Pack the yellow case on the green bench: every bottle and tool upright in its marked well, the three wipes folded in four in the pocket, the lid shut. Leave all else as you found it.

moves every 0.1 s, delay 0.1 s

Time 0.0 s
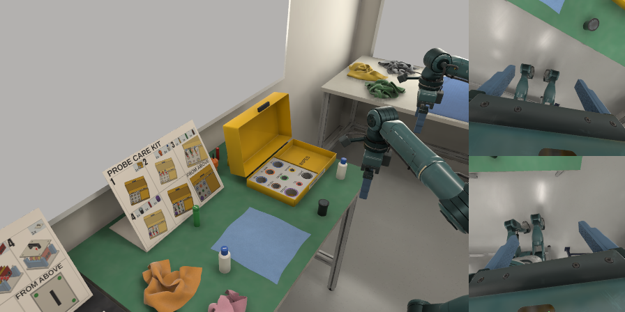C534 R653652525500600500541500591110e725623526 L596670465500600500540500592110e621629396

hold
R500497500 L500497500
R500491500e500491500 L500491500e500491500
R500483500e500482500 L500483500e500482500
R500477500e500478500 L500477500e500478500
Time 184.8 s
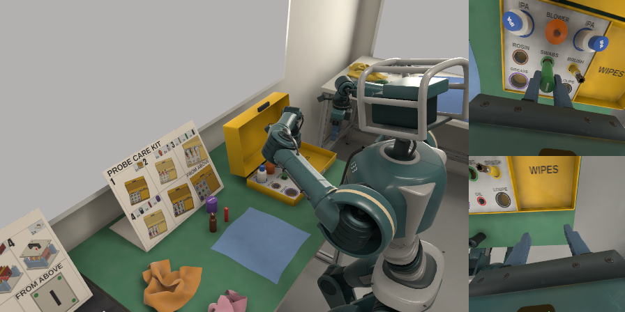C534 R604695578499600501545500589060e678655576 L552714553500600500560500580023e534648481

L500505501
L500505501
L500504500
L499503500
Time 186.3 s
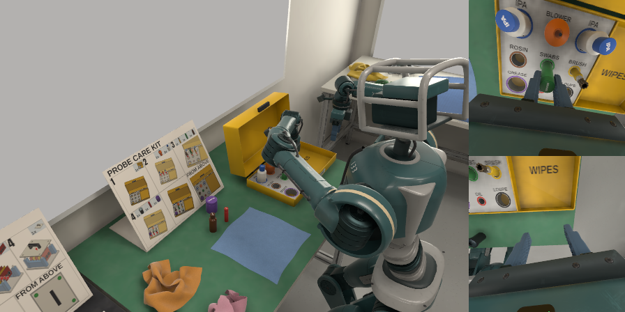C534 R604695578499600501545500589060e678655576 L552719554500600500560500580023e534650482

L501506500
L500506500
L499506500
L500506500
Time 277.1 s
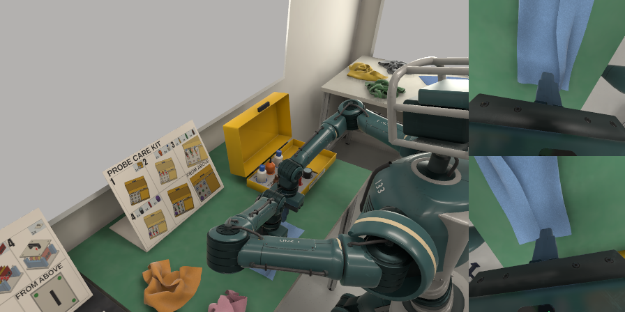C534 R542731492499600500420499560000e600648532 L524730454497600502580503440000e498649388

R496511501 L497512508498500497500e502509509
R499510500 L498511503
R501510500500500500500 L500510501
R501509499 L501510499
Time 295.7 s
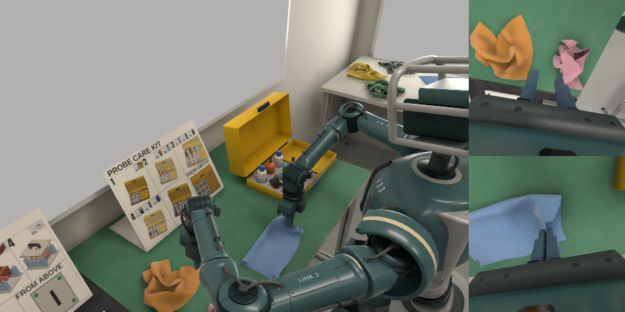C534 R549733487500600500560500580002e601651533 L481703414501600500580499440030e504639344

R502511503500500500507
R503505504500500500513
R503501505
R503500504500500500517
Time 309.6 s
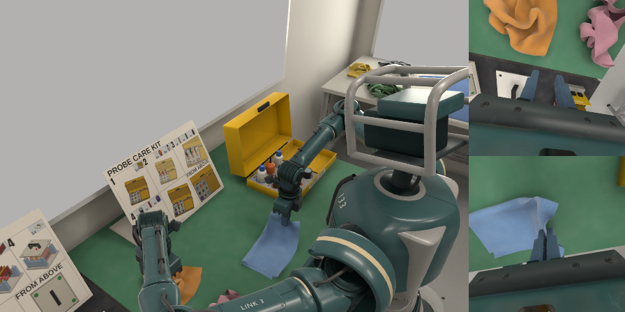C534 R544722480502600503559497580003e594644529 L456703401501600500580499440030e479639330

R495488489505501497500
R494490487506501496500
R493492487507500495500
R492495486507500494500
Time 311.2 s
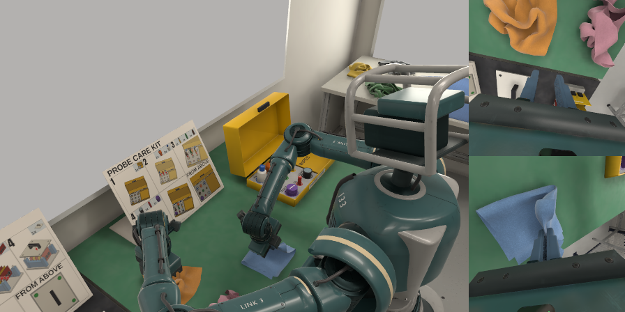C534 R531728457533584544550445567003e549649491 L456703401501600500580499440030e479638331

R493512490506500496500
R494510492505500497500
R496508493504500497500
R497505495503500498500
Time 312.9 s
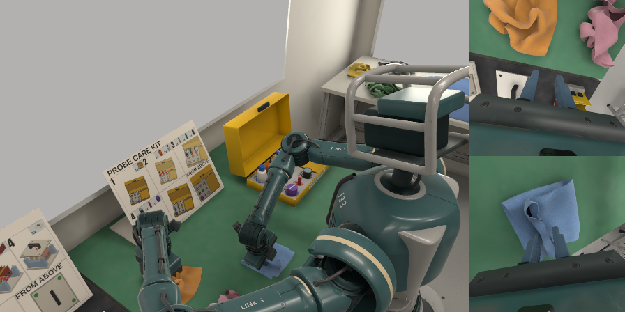C534 R527734451524591533555459573030e549653492 L456703401501600500580499440030e479639330

R498500497488499508510
R498500496488500508500
R497500494488500508517
R496500493488500508500
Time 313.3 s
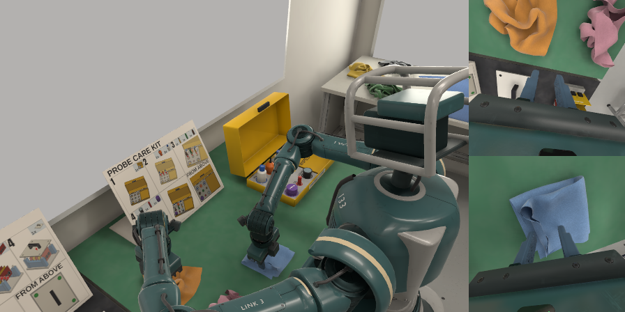C534 R526734449511598516558481579049e555652501 L456703401501600500580500440030e479639330

R495500492489500508517
R494500491491500507500
R493500490492500505503
R492501490
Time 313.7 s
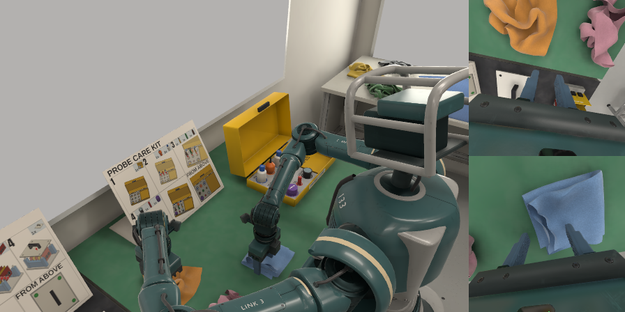C534 R523734445501600501559498580067e559654505 L456703401501600500580499440030e479639330

R492503490
R493503489
R493502489
R492501490
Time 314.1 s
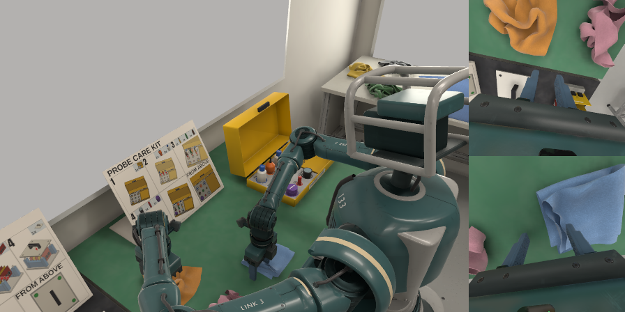C534 R520735441501600501559499580067e556656501 L456703401501600500580499440030e479639330

R492501489500500501503e492499489
R492501489
R492500490
R494495491
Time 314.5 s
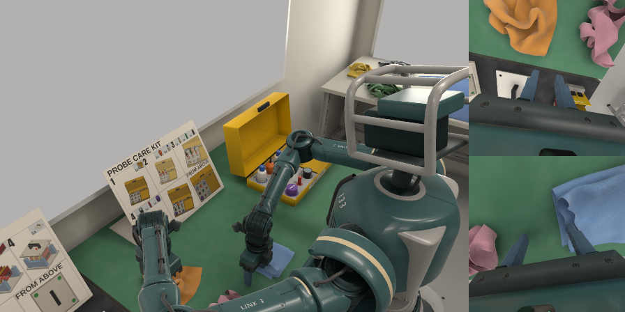C534 R516735436500600501559500580070e553656497 L456703401501600500580499440030e479639330

R495490493
R498485496
R501482501500500500494
R505482508
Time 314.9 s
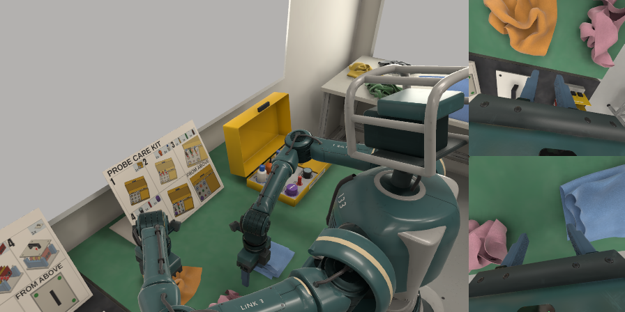C534 R515729434500600500560500580068e552654496 L456703401501600500580499440030e479639330

R508484514500500500489
R510487518
R512490520500500499493
R513491520e514490518
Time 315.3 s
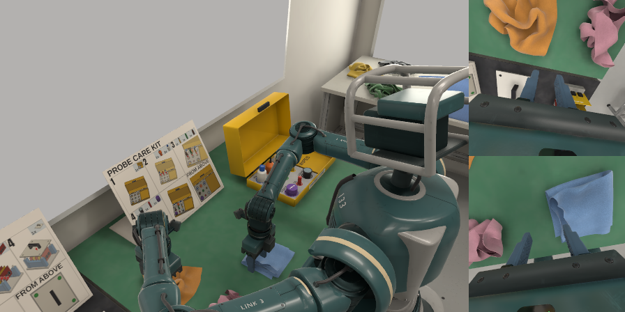C534 R519723442500600500559500580050e557650504 L456703401501600500580499440030e479639330

R512491520500500500496
R510493517
R508494513
R505496508
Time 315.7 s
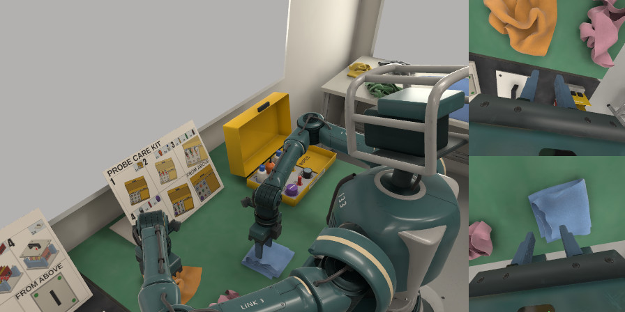C534 R524719449500600500559500580046e563646510 L456703401501600500580499440030e479638330

R503498505
hold
hold
R500500500
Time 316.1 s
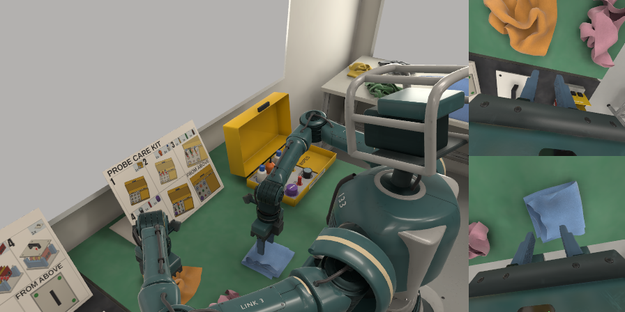C534 R525719451500600501559500580046e564646511 L456703401501600500580499440030e479638330

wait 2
R501501501
R502502503499500500497
R504504506
R506506509499500500496
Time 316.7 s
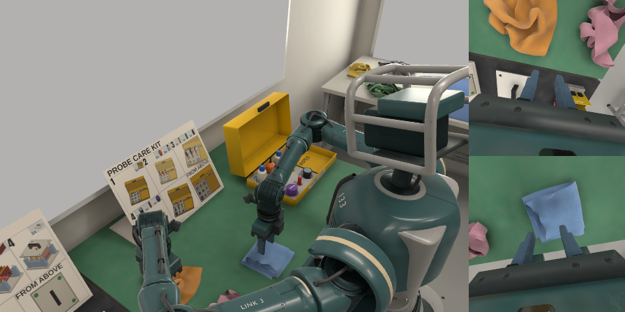C534 R526720452500600500559500580043e566647513 L456703401501600500580499440030e479638330

R508509512
R509511515499500501500
R510511516
R511512517498500501495
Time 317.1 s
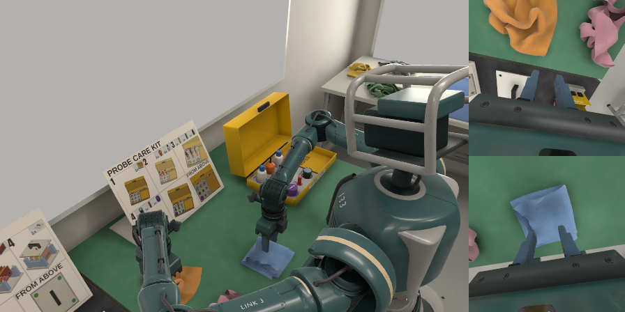C534 R530724458499600498560502580041e572649518 L456703401501600500580499440030e479638330

R512512517498500501500
R511512517e518503511
R509513514499500501500e515501509
R507513511e513505507
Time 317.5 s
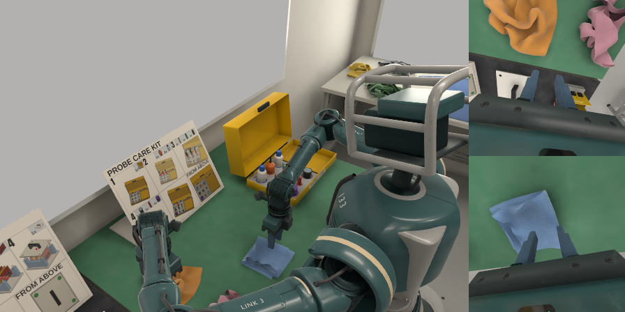C534 R535730465497600496559505580036e581651523 L456703401501600500580500440030e479639330

R504510507499500500500e508504504
R502508503e503504501
R500508501
R500508501
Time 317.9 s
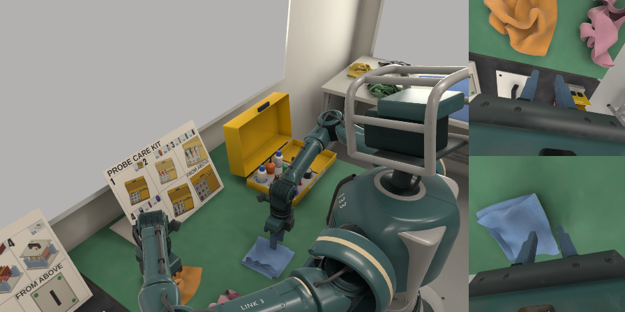C534 R536734467497600495559505580036e583653524 L456703401501600500580499440030e479639330

R500508500
R500507500
R500506500
R500505500
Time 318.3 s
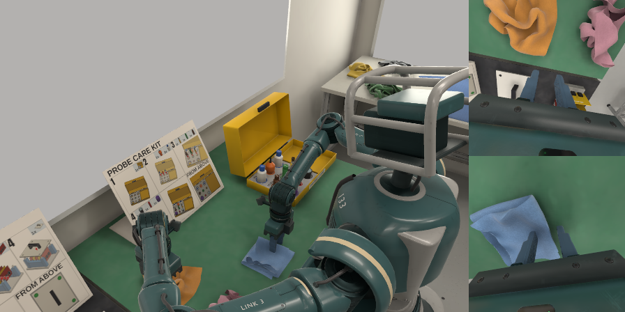C534 R536737468497600495559505580036e583655523 L456703401501600500580499440030e479639330

R500503500
R500502500
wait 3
R499501499500500500492
R498501498500500500484
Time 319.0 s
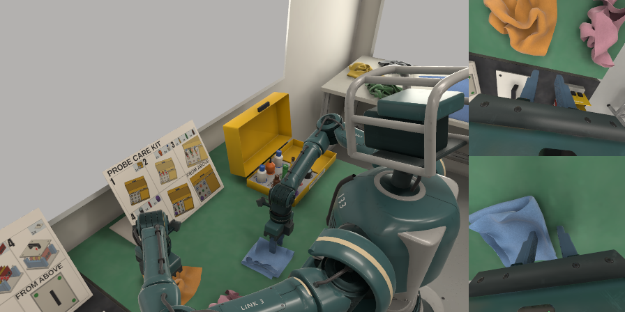C534 R536738467497600495559505580036e582655523 L456703401501600500580500440030e479639330

R497501496
R498501497499501501485
R498501497
R498501496498500501493
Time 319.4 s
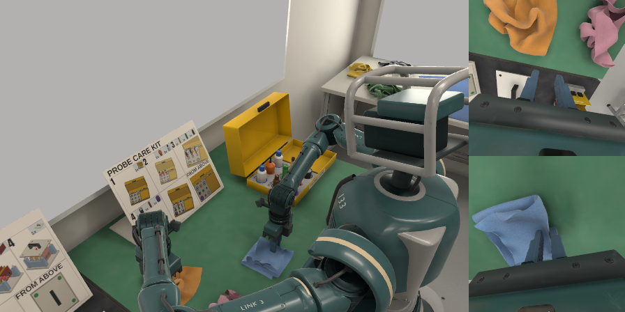C534 R535738466496600494560507580014e582656523 L456703401501600500580499440030e479639330

R498502496497499502493
R498502496497500502500
R498502497497500502500
R498502497
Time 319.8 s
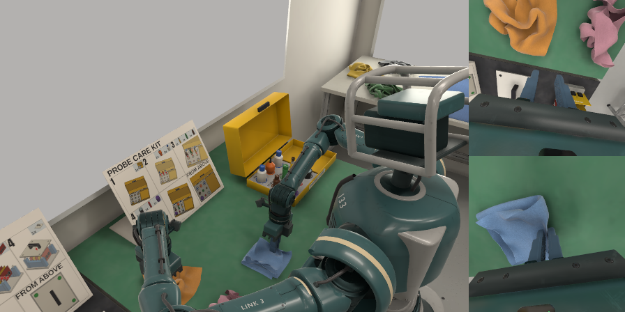C534 R534738465493599491559511580007e583657523 L456703401501600500580500440030e479639330

R499501497498500501500
hold
hold
R500499498500500499500
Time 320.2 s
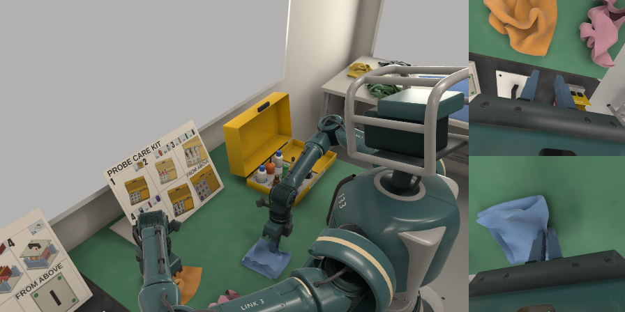C534 R534738465492599490559513579006e584657524 L456703401501600500580499440030e479639330

R499497498501500499500
R498492498503500498500
R498486498504500498500
R498481497504500497500
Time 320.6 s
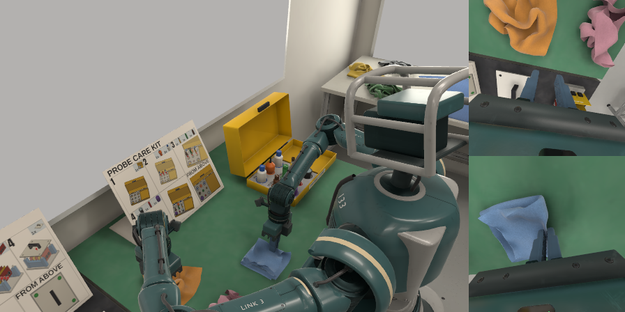C534 R533734464495600493560509580005e581655522 L456703401501600500580499440030e479639330

R497478495504500497500e486482494
R495477493503500498500
R494476492502500498500
R495475493502500498500
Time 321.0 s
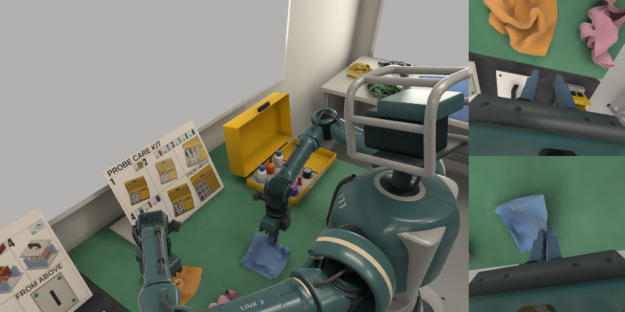C534 R531724461499600497560503580005e575648520 L456703401501600500580499440030e479639330

R495474494502499499500
R497475496502496499500
R498475498501493499500
R499475500500491499500
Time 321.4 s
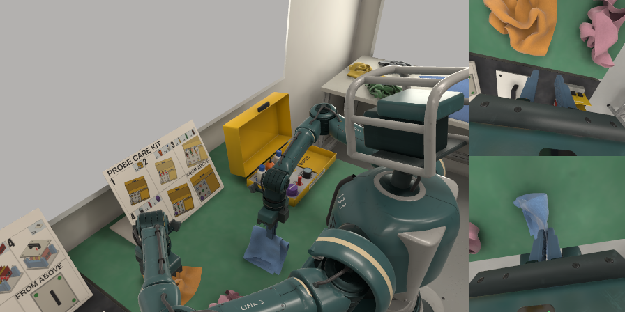C534 R529712459500600500555500584005e573642518 L456703401501600500580499440030e479639330

R500476501500491500500
R500479502500492500500
R500484502500493500500
R500489501500495500500
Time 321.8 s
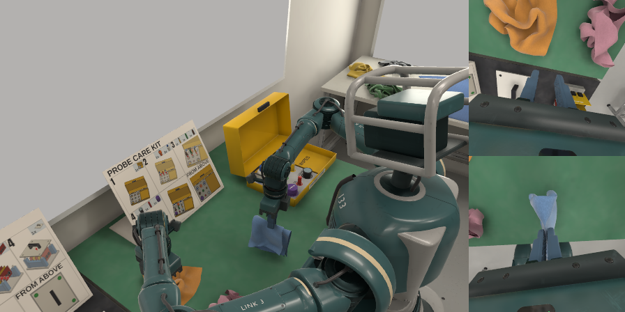C534 R529703460500600499544501590005e575637519 L456703401501600500580499440030e479639330

R500493500
R500497500500499499500
hold
hold
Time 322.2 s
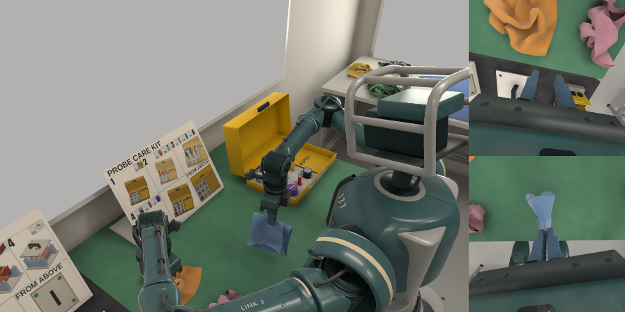C534 R529701460501600499542500591005e575636519 L456703401501600500580499440030e479639330

hold
R500500500
hold
hold
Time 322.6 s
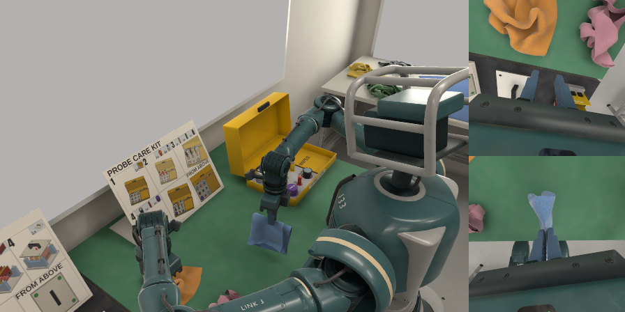C534 R529701460501600499542500591005e575636519 L456703401501600500580499440030e479639330

hold
hold
hold
hold
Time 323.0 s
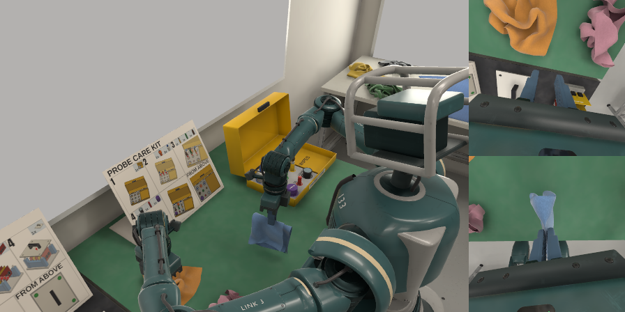C534 R529701460501600499542500591005e575636519 L456703401501600500580499440030e479639330

hold
hold
hold
hold
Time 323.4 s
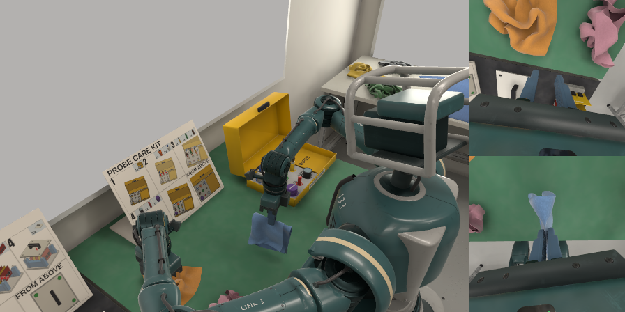C534 R529701460501600499542500591005e575636519 L456703401501600500580499440030e479639330

hold
hold
hold
hold
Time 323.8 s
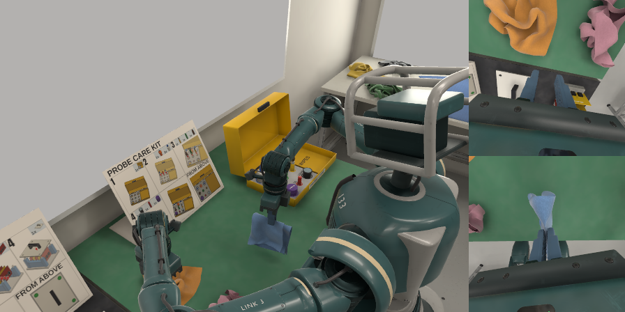C534 R529701460501600499542500591005e575636519 L456703401501600500580499440030e479639330

hold
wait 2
R501498502501501501500
R503494505501503501500
R506488510500505501500e512490506
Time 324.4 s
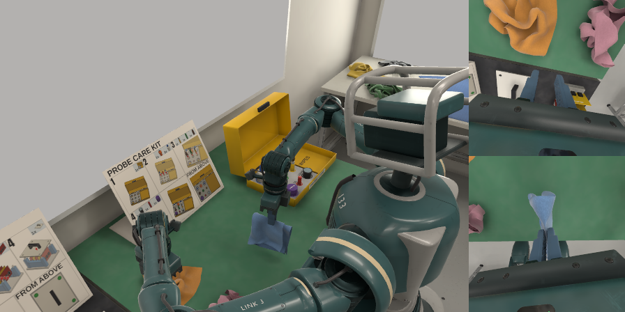C534 R530701460500600500543500590005e576636519 L456703401501600500580499440030e479639330

R508484515500508501500
R511479519501511502500
R513474523502513503500
R514472528502514503500
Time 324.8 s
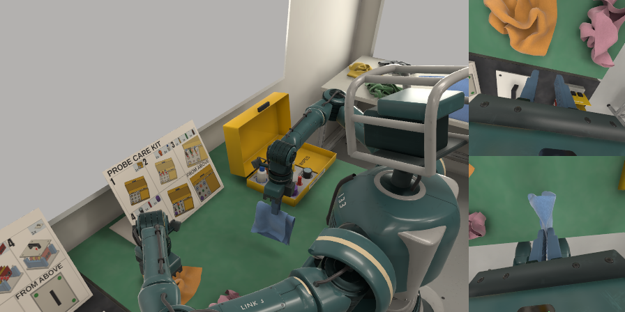C534 R534692468497600501555500584005e586630524 L456703401501600500580499440030e479639330

R515474531501514502500
R515479532501514502500
R514484533501515503500
R513488533500515504500
